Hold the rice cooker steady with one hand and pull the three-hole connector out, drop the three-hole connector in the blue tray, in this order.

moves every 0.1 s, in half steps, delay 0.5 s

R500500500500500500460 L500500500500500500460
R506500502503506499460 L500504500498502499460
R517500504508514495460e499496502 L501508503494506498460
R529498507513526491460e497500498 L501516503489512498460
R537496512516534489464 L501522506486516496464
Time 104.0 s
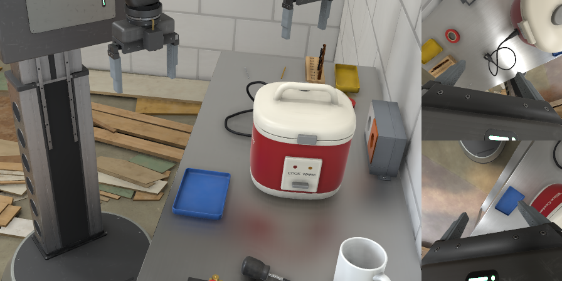C533 R471626490500600500581500559110e414542470 L559624560500600500419500441110e541536617

R548498514521542490500 L502526508483518494500
R555498514525546487500 L502528508480522494500
R558498513526550486500 L501530506480522494500
R559496512524550485500 L501532506480522494500
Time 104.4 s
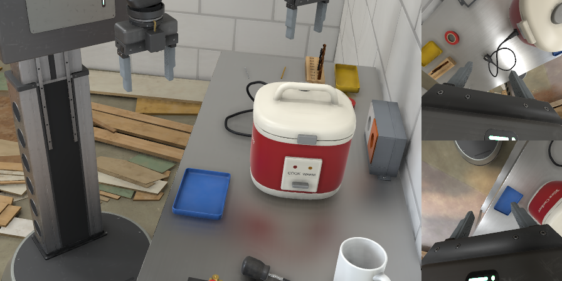C533 R473627491501600502583498555081e414542470 L559625560500600498418499443081e541537619

R559496512524550485500 L500530507480522494500
R559496512524550485500 L500530507480524494500
R559496512524548485500 L500530507480522494500
R560496510526550486500 L500530507480522494500
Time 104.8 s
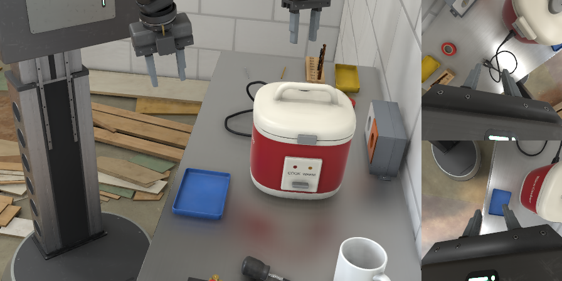C533 R484626494513598517596483523045e414547466 L560631561503599484410495456045e544544630

R558496509527550484500 L502530508478522493500
R558494509525550483500 L501530510478522493500
R558494509524550485500 L498530506480522494500e503680533
R560494510526550486500 L496532500482522495500e498686506
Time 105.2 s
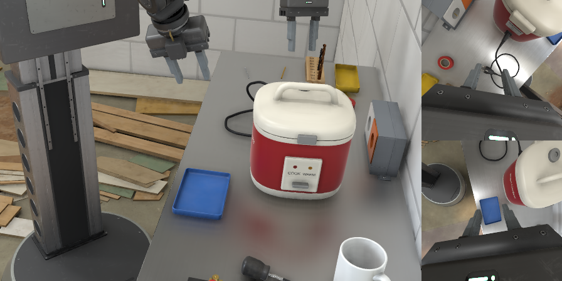C533 R496625496531592525595473483045e415556461 L560637563503595469404494473045e546557642

R561496506526550486500 L498536496484520495500e488636500
R559496505524550485500 L497534486487516494500e487572501
R556494502524550485500 L494534472491512496500
R553496506524550485500 L488536459492508497500
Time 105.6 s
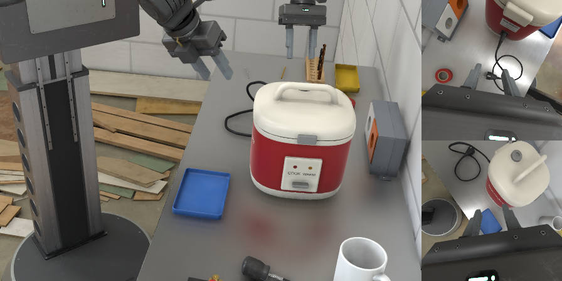C533 R507624498548583527581470450045e416565457 L560643564501590456401495487045e546580655

R554494504524550485500 L492536445494504498500e513508475
R554496504523548486500 L493536436
R551496502522544488500 L493534434e521534445
R542496501519538489500 L490528439e518528445
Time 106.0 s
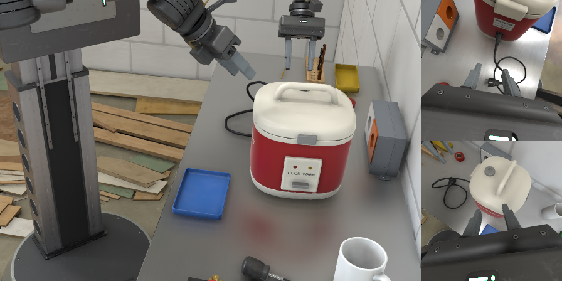C533 R522623500567572519550476417045e420573458 L559651562497583444400499504045e545609656

R532498502514530490500 L490524449e515520455
R522496502510522492500 L492516464e509514470
R513498501506514494500 L497510479e506508480
L498504492
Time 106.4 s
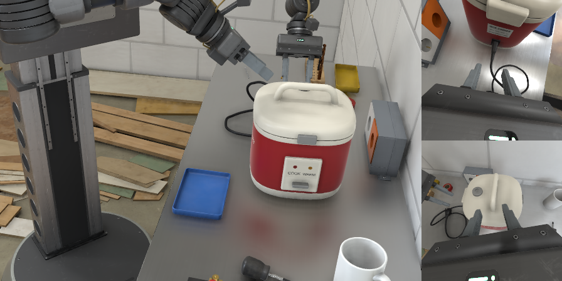C533 R533622500578563505515490402045e426580462 L557659550495581442400500507045e547613650

R502500501500502500500
hold
L500498500
hold
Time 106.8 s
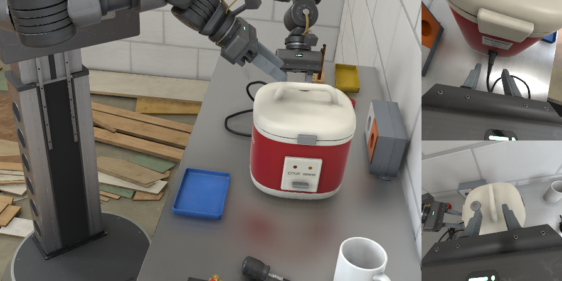C533 R539622501581558496496499400045e432583468 L556663541496581442400500507045e550618640

R500500500500500500497 L501500498500500500495
R516510498 L498508492
R535522497 L498520484
R548532495 L498530477
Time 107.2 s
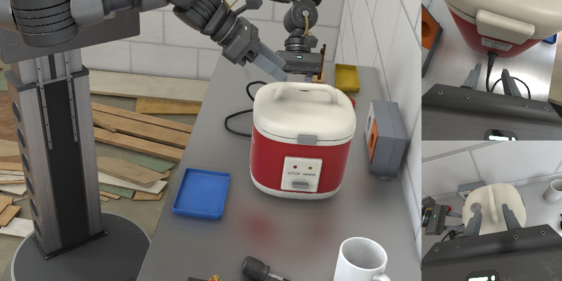C533 R540622501582557494493500400045e433583469 L556664540496581442400500507045e550618639

R551534495500500500490 L498534473
R541530495 L497532475
R528522497500500500468 L497528479500500500494
R516510498 L497520486
L498514489
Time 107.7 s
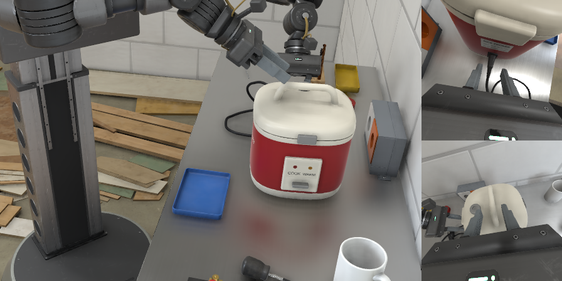C533 R544624500582557494493500400042e434584471 L555665538496581442400500507040e551620638

L500508493
hold
hold
L500500500500500500466
